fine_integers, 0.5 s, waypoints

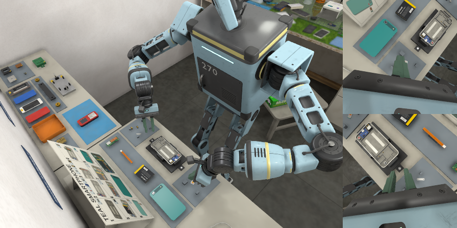R 434 -118 918, 26 41 -87, 85 -53 0, 23. L 478 214 955, 25 -43 -87, -88 -48 -1, 0. Base. Camera 810 514 1845, -42 -51 -75, -74 67 -4
43436,-11790,91813,-24760,-13677,-6446,2300,47763,21382,95491,24133,-14436,6586,0,0,0,0

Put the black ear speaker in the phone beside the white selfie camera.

44342,-17717,91784,-28678,-6464,-7596,2300,47763,21381,95459,24137,-14436,6578,0,-8,-1,1
